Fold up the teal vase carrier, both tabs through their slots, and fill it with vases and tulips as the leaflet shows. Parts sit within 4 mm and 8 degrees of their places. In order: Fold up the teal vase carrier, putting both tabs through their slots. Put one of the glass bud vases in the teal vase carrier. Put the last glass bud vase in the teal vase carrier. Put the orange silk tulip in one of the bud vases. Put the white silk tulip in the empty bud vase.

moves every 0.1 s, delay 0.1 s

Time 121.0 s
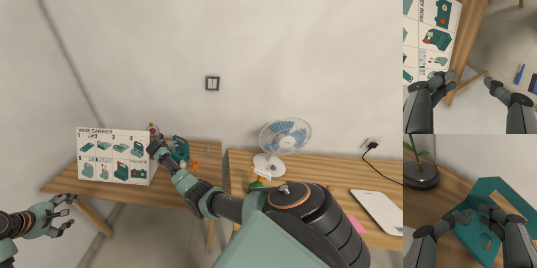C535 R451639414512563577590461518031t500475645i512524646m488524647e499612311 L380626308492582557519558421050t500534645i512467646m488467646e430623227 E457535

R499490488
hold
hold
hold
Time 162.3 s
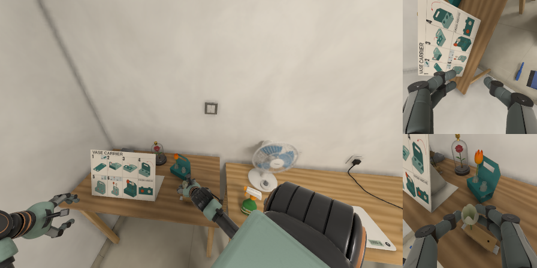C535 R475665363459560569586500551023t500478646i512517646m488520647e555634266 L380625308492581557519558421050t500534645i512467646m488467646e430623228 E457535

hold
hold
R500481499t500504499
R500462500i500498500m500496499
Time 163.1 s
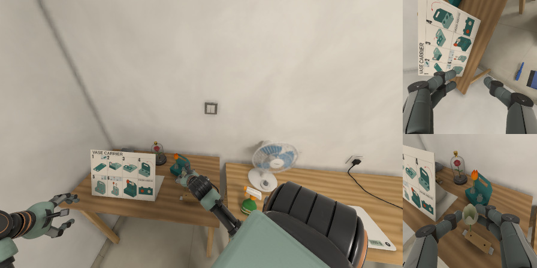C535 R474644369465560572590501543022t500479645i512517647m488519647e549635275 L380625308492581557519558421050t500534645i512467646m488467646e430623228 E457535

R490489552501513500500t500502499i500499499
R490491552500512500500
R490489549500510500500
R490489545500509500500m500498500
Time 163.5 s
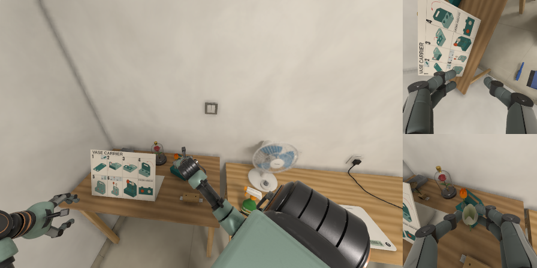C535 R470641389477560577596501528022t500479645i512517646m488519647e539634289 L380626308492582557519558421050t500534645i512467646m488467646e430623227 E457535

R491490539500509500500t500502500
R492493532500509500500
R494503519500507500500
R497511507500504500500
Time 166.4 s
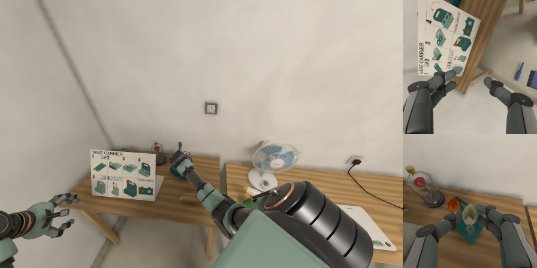C535 R466654407493565576599497512022t500479646i512517646m488519647e523627303 L380625308492581557519558421050t500534645i512467646m488467646e430623227 E457535

R500520501498500500500
R500514501
R500508500499500500500
R500503499
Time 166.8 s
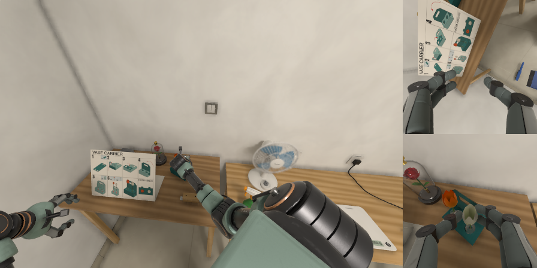C535 R466662408493567574599497512022t500479646i512517646m488519647e522627304 L380625308492581557519558421050t500534645i512467646m488467646e430623227 E457535

hold
hold
R501501499
R501503499499500500500
R501503499
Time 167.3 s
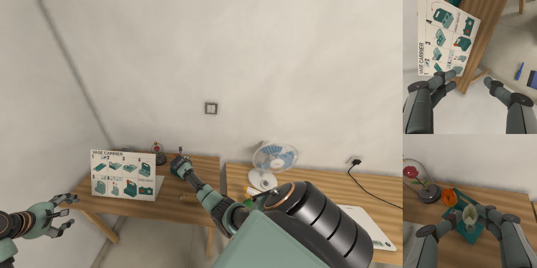C535 R466663408493567574599497512022t500479646i512517646m488519647e522627304 L380625308492581557519558421050t500534645i512467646m488467646e430623227 E457535

hold
R500498499
hold
hold
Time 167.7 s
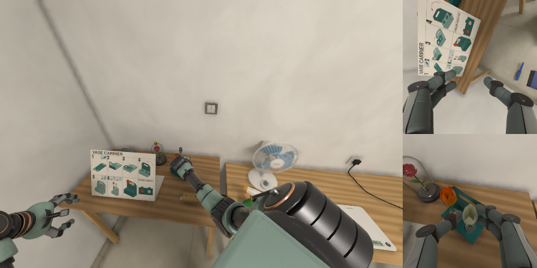C535 R466664408493568573599497512022t500479646i512517646m488519647e522627304 L380625308492581557519558421050t500534645i512467646m488467646e430623227 E457535

hold
Rt500501500m500499500
Rt500499500i500499500m500499500
Rt500498500i500502500m500502500
Rt500497500i500503500m500503500
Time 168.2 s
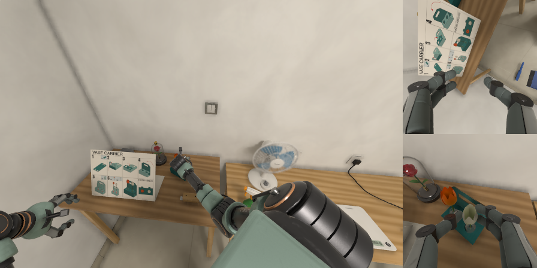C535 R466664408493568573599497512022t500478646i512517646m488519647e522627304 L380625308492581557519558421050t500534645i512467646m488467646e430623227 E457535

Rt500496500i500505500m500505500
Rt500493500i500509500m500509500
Rt500492499i500511500m500510499
Ri500509500
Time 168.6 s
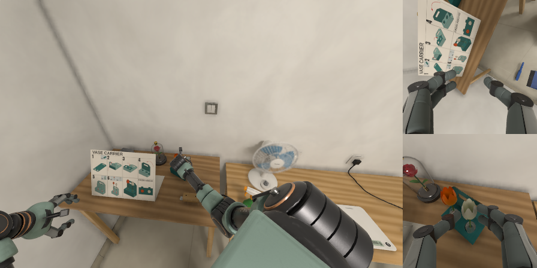C535 R466664408493568573599497512032t500474646i512522646m488524647e522627304 L380625308492581557519558421050t500534645i512467646m488467646e430623227 E457535

Rt500497500
hold
hold
hold
R500500504t500503500i500498500m500498500
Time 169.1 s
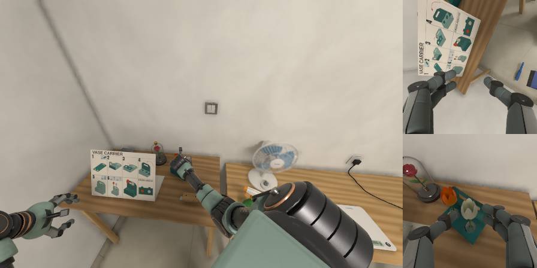C535 R466664408493568573599497512046t500468646i512531646m488531647e522627304 L380625308492581557519558421050t500534645i512467646m488467646e430623227 E457535

R499500508t500514496i500490498m500489498
R499500507t500503500i500498500m500498500
R500500503t500514497i500489498m500489498
Rt500496502i500502501m500502501
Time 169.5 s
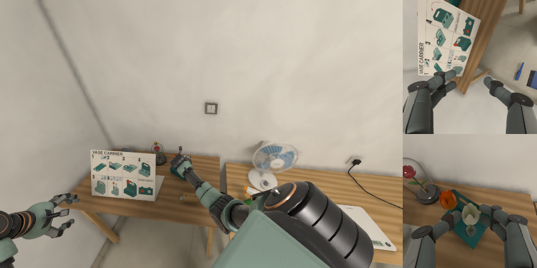C535 R465665411493568573599497512033t500476644i512526646m488526646e521625306 L380625308492581557519558421050t500534645i512467646m488467646e430623227 E457535

Rm500502501
Rt500492502m500504501
hold
Rt500505500i500496500m500496500
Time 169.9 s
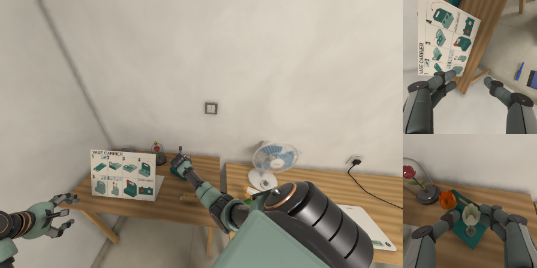C535 R465665411493568573599497512037t500472646i512526646m488527647e521625306 L380625308492581557519558421050t500534645i512467646m488467646e430623227 E457535

Rm500495500
Rt500506500i500495500m500495500
R500498499t500506500i500495500m500495500
Rt500506500i500496500m500495500
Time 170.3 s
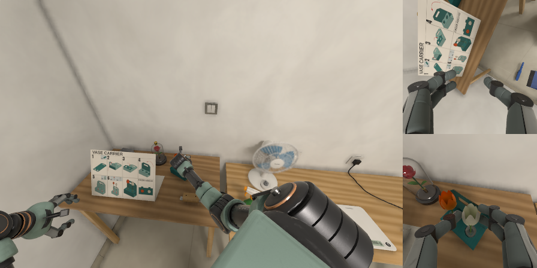C535 R465665411493568573599497512027t500478646i512522646m488522647e521625306 L380625308492581557519558421050t500534645i512467646m488467646e430623227 E457535

Rt500501500i500495500m500499500
Ri500499500m500500499
Rt500505498i500498499m500496498
Rt500508497m500495498
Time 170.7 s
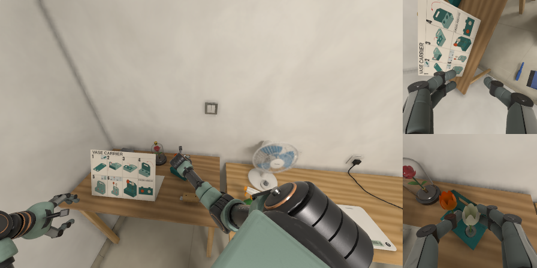C535 R465665411493568573599497512025t500479646i512519647m488522647e521625306 L380625308492581557519558421050t500534645i512467646m488467646e430623227 E457535

Rt500507498m500495499
Ri500498499
Ri500497499
Rt500504499
hold
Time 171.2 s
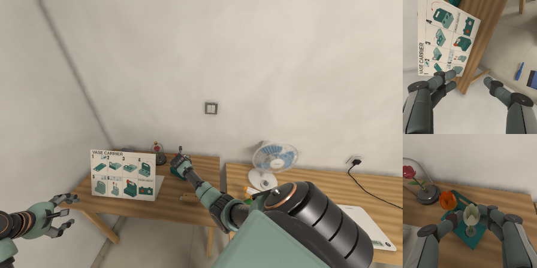C535 R465664411493568573599497512022t500482645i512520646m488522647e520625306 L380625308492581557519558421050t500534645i512467646m488467646e430623227 E457535

R501497498501500500500t500503499m500497499
R501495497502500500500i500498500
R501496495505500500500t500502499i500499500m500498500
R501497493508500500500
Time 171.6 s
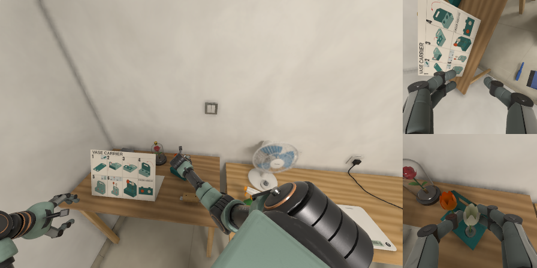C535 R466664411493567574599497512022t500481645i512519646m488521646e521626306 L380625308492581557519558421050t500534645i512467646m488467646e430623227 E457535

R502498491509500500500
R501499492508500500500t500502500
R501499495505500500500
hold
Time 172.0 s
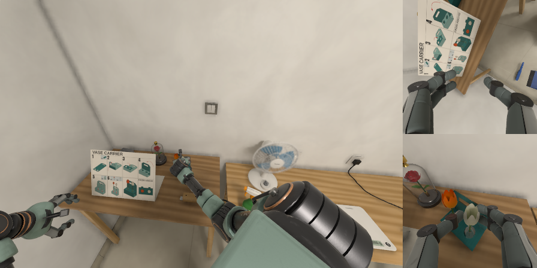C535 R466663408493557582599495511022t500481645i512519646m488521647e522629299 L380625308492581557519558421050t500534645i512467646m488467646e430623228 E457535

R500499499501500500500
hold
hold
hold
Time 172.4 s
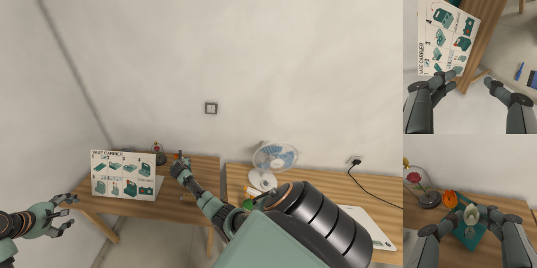C535 R466663408493556583599495511022t500481646i512519646m488521647e522629299 L380625308492581557519558421050t500534645i512467646m488467646e430623227 E457535

R501500500499500500500t500501499
R501501501497500500500
R501501501
hold
hold
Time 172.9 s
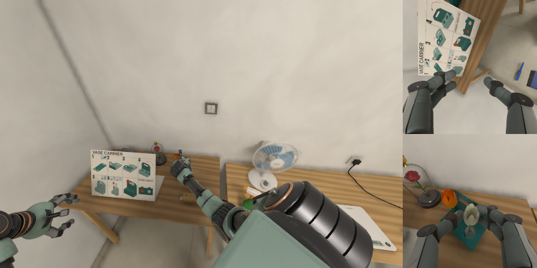C535 R466664408493558581599495511022t500481645i512519646m488521647e522628300 L380625308492581557519558421050t500534645i512467646m488467646e430623227 E457535

hold
R501497499500500499500
R501497499500500498500
R500497499
R500499498501500499500
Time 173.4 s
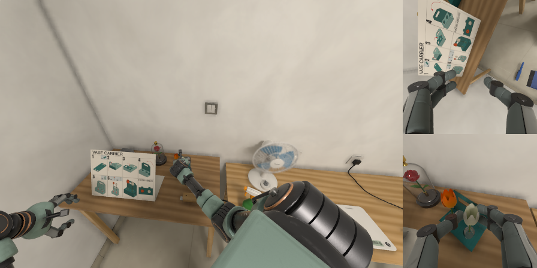C535 R466664408494558581599494512022t500481645i512519646m488521647e522628300 L380625308492581557519558421050t500534645i512467646m488467646e430623227 E457535

R500499499501500499500
R500500499
hold
hold
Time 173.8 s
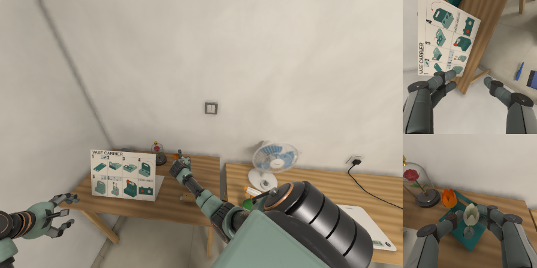C535 R466664408495557582599493512022t500481645i512519646m488521647e521628300 L380625308492581557519558421050t500534645i512467646m488467646e430623227 E457535

hold
Rt500501500m500499500
Rt500499500i500499500m500500501
Rt500498500i500502500m500502500
Rt500497500i500503500m500503500
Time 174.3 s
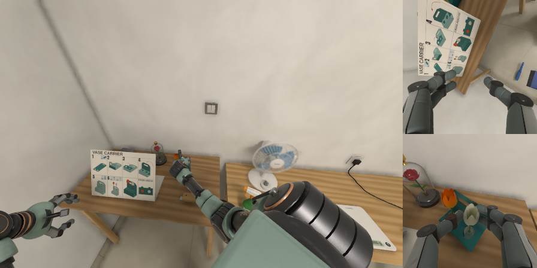C535 R466664408495557582599493512023t500480645i512519646m488522647e521628300 L380625308492581557519558421050t500534645i512467646m488467646e430623227 E457535

Rt500496500i500505500m500504499
Rt500492500i500508500m500508500
Rt500490500i500509500m500508500
Rm500505500
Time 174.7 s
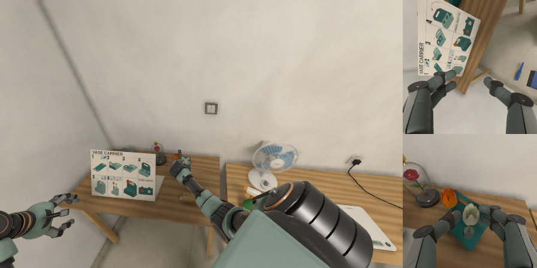C535 R466664408495557582599493512039t500472645i512527646m488529647e521628300 L380625308492581557519558421050t500534645i512467646m488467646e430623227 E457535

hold
hold
hold
hold
R502490487
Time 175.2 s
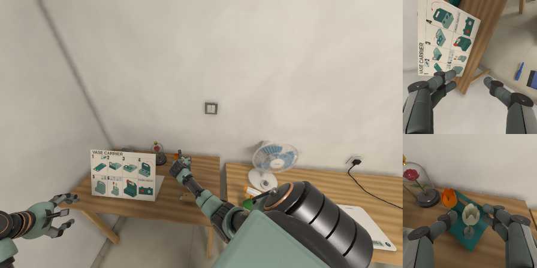C535 R466664408495557582599493512046t500468645i512531646m488531647e521628300 L380625308492581557519558421050t500534645i512467646m488467646e430623227 E457535

R502481476
R502475474
R502471478
R502472482
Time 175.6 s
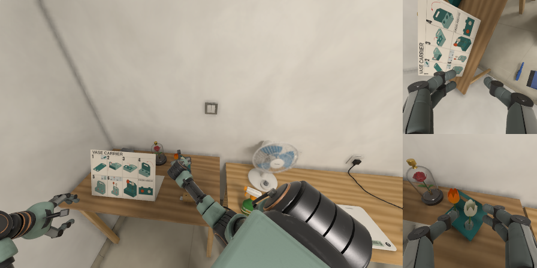C535 R467654399494557582599493512046t500468645i512531646m488531647e523631293 L380625308492581557519558421050t500534645i512467646m488467646e430623228 E457535

R501476486
R501484490
R501491494
R501494497
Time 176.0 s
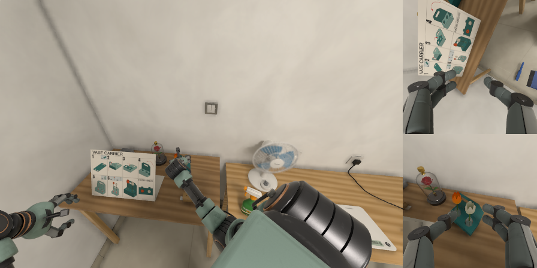C535 R467647394495558582599493512046t500468645i512531646m488531647e523632290 L380625308492581557519558421050t500534645i512467646m488467646e430623228 E457535

R501496498
hold
hold
hold
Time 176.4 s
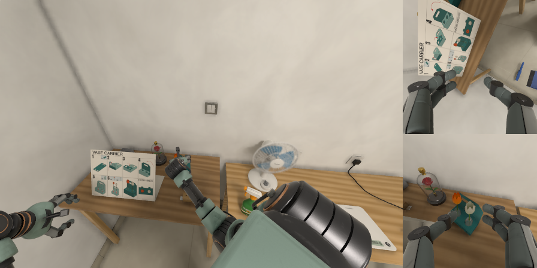C535 R467646394495558582599493512046t500468645i512531646m488531647e523632289 L380625308492581557519558421050t500534645i512467646m488467646e430623228 E457535

hold
hold
hold
hold
